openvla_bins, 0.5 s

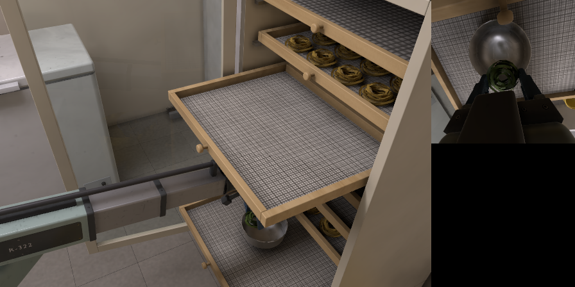R 132 244 1262, 13 73 67, 45 56 -70, 66. Camera 1111, 0 -78 -63

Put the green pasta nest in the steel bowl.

148 127 140 128 128 128 168
